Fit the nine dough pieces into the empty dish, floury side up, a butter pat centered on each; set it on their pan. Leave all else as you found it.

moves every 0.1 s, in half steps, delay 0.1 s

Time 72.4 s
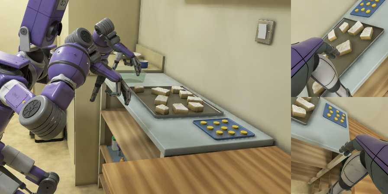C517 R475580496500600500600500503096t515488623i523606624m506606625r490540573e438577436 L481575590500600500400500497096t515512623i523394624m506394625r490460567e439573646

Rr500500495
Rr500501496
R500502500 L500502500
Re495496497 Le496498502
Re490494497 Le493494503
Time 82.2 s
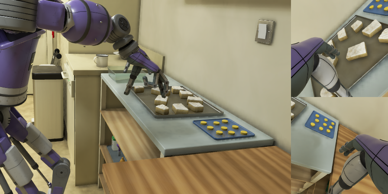C517 R512567486500600500599500514096t515488623i523606624m506606625r490540566e442508428 L499575603500600500401500486096t515512623i523394624m506394625r490460567e429539659

B565501541
B564501540
B559501537
B552501533
B543500527
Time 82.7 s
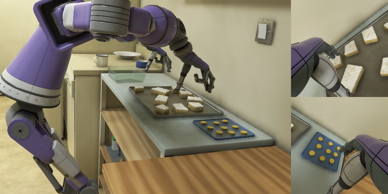C517 R554567512500600500596500528096t515488623i523606624m506606625r490540566e491508444 L523576626500600500404500472096t515512623i523394624m506394625r490460567e444539671

B534500522
B523500515
B511500507
hold
hold
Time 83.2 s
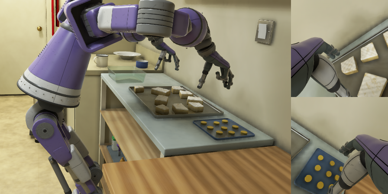C517 R569567524499600500594500534096t515488623i523606624m506606625r490540566e507508451 L532576636500600500406500466096t515512623i523394624m506394625r490460567e449539675

hold
hold
hold
hold
hold
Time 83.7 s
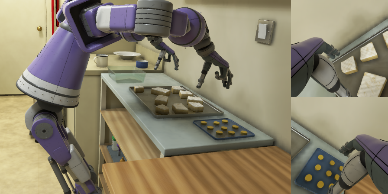C517 R568567524500600500594500534096t515488623i523606624m506606625r490540566e506508450 L531576636500600500406500466096t515512623i523394624m506394625r490460567e449539675

R480500483498488503500 L498502487500512500500t500496501i500507501m500504500
R456500464497474505500 L499504474500524500500t500491501i500513501m500509500
R432500445497462510500 L498504461500536500500t500489501i501514501m500512500
R419500433493454512500 L497504451500546500500t500487500i501512500m500512500
R414500430491450511500 L496504449500550500500t500488500i500511500m500512500
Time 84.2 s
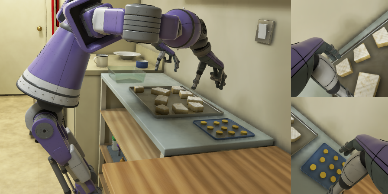C517 R557567514495600497585506553096t515488623i523606624m506606625r490540566e491516441 L531576630500600500401500486080t515502624i524409626m506404625r490460567e449539675

R411500430491448511500 L496506449500552500500t500488500i500504500m500512500
R410500429488448512500e415550479 L496506449498550499500t500494500i500504500m500505500
R408500428488448512500e421548488 L497506447498550499500t500496500m500505500
R411500430488450509500e424542494 L498506450500550500500t500490499i500506499m500504499r500500499
R415502432488452509500e431532498 L498506450500552500500t500499500i500501500m500502500
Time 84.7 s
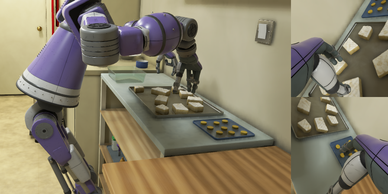C517 R533567495491598484550518585096t515488623i523606624m506606625r490540566e468529436 L529578615500600500406500534056t515489624i524418626m506417625r490460566e452540673

R431500444489460507500e448520501 L497504447500552500500t500501500
R451502461490472505500e464516502 L495510446499552502500
R475498480493486503500 L497504447500552500500
R492500493 L499506448500552500500
L497506447500552500500
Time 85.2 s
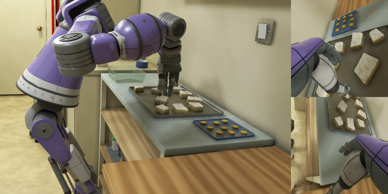C517 R519567484494597475526526593096t515488623i523606624m506606625r490540566e459533436 L529579601500600501433500574054t515488624i524418626m506418625r490460566e461541669

L498506450498550499500
L497506447499552502500
L497506447500552500500
L497506447500550500500
L496506449500550500500e550500460
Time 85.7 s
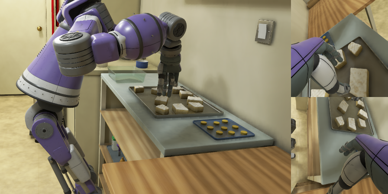C517 R519567484493596475526526593096t515488623i523606624m506606625r490540566e459532436 L528581587500600500475500597055t515488624i524418626m506418625r490460566e473543660

L497504447500552500500
L497506447500552500500
L497506447500552500500
L496508449500550500500
L497512447500550500500
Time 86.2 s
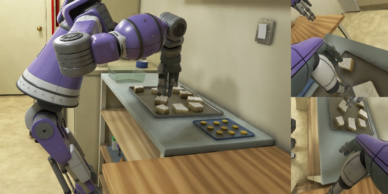C517 R519567484493596475526526593096t515488623i523606624m506606625r490540566e459533436 L527583572500600500524500597055t515488624i524418626m506418625r490460566e487544645

L499516448500550500500
L498520450500550500500
L497524451500546500500
L496520460500538500500
L497514475501524498500
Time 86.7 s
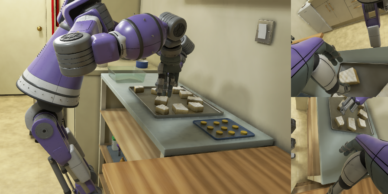C517 R519567484493596475526526593096t515488623i523606624m506606625r490540566e459533436 L526588559499600500564501577055t515488624i524418626m506418625r490460566e496544627

L498508487501514498500
hold
hold
L502522501e500504500
L503546499e496514495
